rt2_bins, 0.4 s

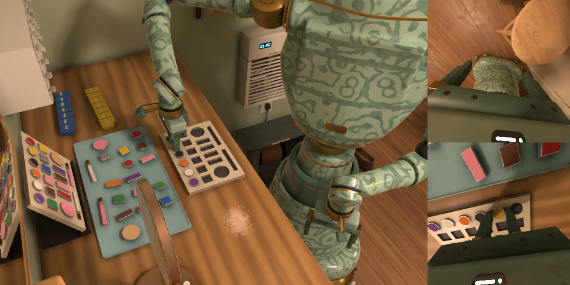R 289 -438 825, -1 0 -100, -71 -71 1, 28. L 346 59 686, 0 0 -100, 0 -100 0, 110. Base. Camera 1029 -32 1651, -67 -25 -70, -36 93 1

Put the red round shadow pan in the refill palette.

0 141 117 143 128 128 128 190 128 128 128 128 128 128 0 128 128 128
